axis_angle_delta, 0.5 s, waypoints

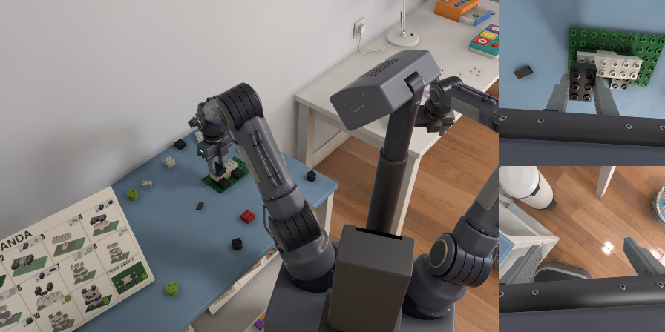R 509 -82 219, 37 13 -92, 33 -95 -1, 110. L 327 522 83, 0 0 -100, 90 -44 0, 30. Base. Camera -766 27 1193, 69 24 -68, 30 -95 -3

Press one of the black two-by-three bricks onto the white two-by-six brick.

right position: 0.0 0.0 0.0; rotation: 0.96 0.26 0.11 0.1
left position: 0.8 0.2 -0.3; rotation: 0.53 -0.84 -0.10 0.3; gripper: 0.0
base: 0.0 0.0 0.0
